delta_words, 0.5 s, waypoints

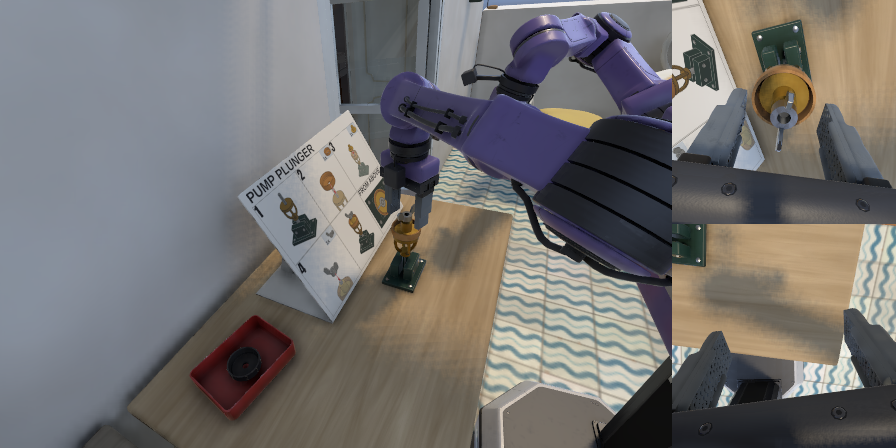R 279 339 660, -29 96 5, 19 0 98, 94. L 99 383 522, 0 100 0, 62 0 -78, 60. Base. Camera 547, -6 60 80, 100 10 0

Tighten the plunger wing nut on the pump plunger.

R right 0 L right 47 up 2 near 2 ccw 5 B500500500
